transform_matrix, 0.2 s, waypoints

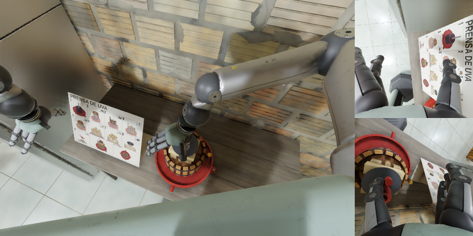R 369 -12 290, 0 38 -93, -1 93 38, 126, tips 0 -79 143, 23 74 146, 0 74 147, -23 70 150. L 504 438 332, 26 33 -91, 77 -64 -1, 126, tips 0 76 145, 23 -102 129, 0 -74 146, -23 -101 130. Base. Camera 124 -10 873, 54 -8 -84, -15 -99 0
right matrix: -1.000 -0.009 -0.001 0.369 -0.009 0.926 0.376 -0.012 -0.002 0.376 -0.926 0.290; gripper: 0.126; thumb: 0.000 -0.079 0.143; index: 0.023 0.074 0.146; middle: 0.000 0.074 0.147; ring: -0.023 0.070 0.150
left matrix: 0.578 0.772 0.264 0.504 0.699 -0.636 0.328 0.438 0.421 -0.005 -0.907 0.332; gripper: 0.126; thumb: 0.000 0.076 0.145; index: 0.023 -0.102 0.129; middle: 0.000 -0.074 0.146; ring: -0.023 -0.101 0.130
base: 0.000 0.000 0.000

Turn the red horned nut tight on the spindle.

right matrix: -1.000 -0.007 -0.001 0.392 -0.007 0.925 0.379 0.020 -0.002 0.379 -0.925 0.291; thumb: 0.000 -0.076 0.145; index: 0.023 0.075 0.146; middle: 0.000 0.074 0.146; ring: -0.023 0.075 0.147
left matrix: 0.578 0.772 0.264 0.504 0.699 -0.635 0.328 0.439 0.421 -0.005 -0.907 0.332; middle: 0.000 -0.074 0.147; ring: -0.023 -0.102 0.129
